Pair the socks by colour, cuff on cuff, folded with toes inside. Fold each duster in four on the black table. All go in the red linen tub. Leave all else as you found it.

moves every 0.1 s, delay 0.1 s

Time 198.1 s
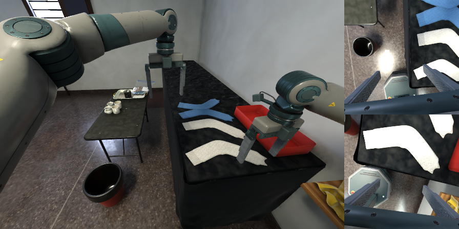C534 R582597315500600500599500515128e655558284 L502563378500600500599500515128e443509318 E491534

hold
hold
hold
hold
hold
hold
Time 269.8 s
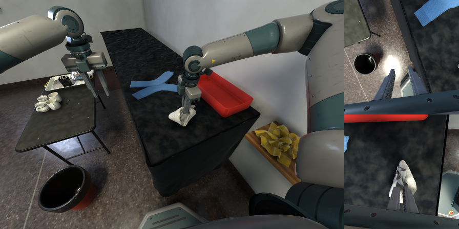C546 R516608361497599510532510406008e598517339 L421585363500600500597500525038e370537298 E486546

R502469507
R506472511502500499500
R511474517503500499500
R518476527505500499500
R525478536505500499500e514497492
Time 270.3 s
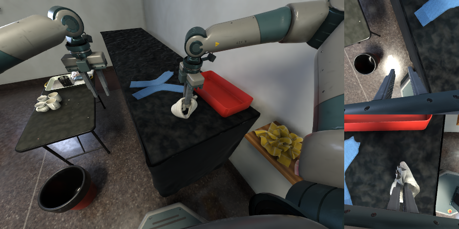C546 R517596365497599511532511406008e600512336 L421585363500600500597500525038e370537298 E486546

R532480545506500499500e516500492
R536482550506500499500e517502492
R537486553506500499500e516506494
R537489554506500499500e511508497
R535493554505500499500e507509500
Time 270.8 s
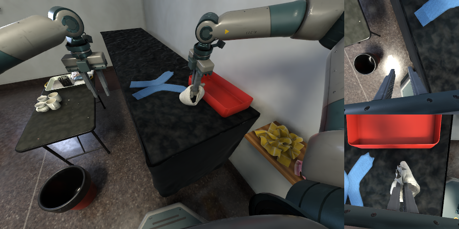C546 R528589381498599517533517407008e606513333 L421586363500600500597500525038e370537298 E486546

R533497553505499499500e504510502
R530499553505499499500e500511505
R529500554505499499500e496511507
R528501555505499499500e493512509
R528502556e489513511
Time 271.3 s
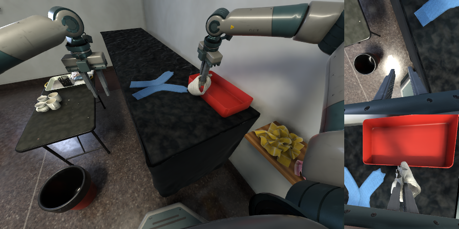C546 R541588402498598522534521408008e608516333 L421586363500600500597500525038e370537298 E486546

R527504558505499500500e486514513
R527505560505499500500
R526508562505499499500
R526510563505499499500
R525513565505499499500
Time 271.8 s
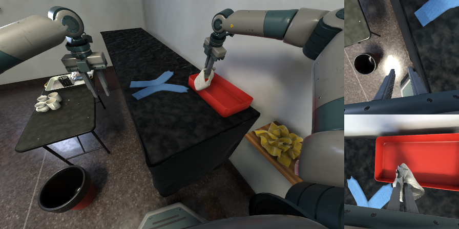C546 R552590425498596526535525410008e603521338 L421586363500600500597500525038e370537297 E486546

R524515562505499499500
R518512546
hold
hold
R500498502
